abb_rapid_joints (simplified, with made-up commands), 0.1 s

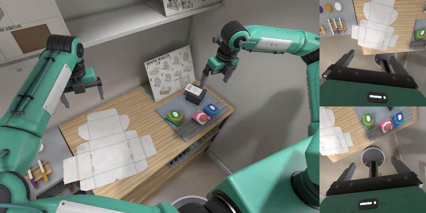R joints 118 30 -91 105 -63 96 -104, 495 -85 1316, 0 0 -100, 0 -100 0, 110. L joints 133 57 -120 89 112 -97 27, 584 423 1304, 0 0 -100, 0 -100 0, 110. Torso joints 748. Base. Camera 104 373 1799, 56 -30 -77, -39 -92 8
T_ROB_R: MoveAbsJ [118.3,30.0,-91.1,104.6,-62.9,96.3,-104.0], v10, fine, tool0;
T_ROB_R: g_MoveTo 110.0;
T_ROB_L: MoveAbsJ [132.9,57.4,-120.4,89.2,111.6,-97.4,27.2], v10, fine, tool0;
T_ROB_L: g_MoveTo 110.0;
Set_torso [748.5];
Set_base [0.0,0.0,0.0];

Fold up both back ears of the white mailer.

T_ROB_R: MoveAbsJ [118.5,30.5,-91.0,105.2,-62.8,96.4,-103.9], v500, fine, tool0;
T_ROB_L: MoveAbsJ [133.3,57.4,-120.3,89.8,111.8,-97.5,27.8], v500, fine, tool0;
Set_base [17.4,50.7,4.3];
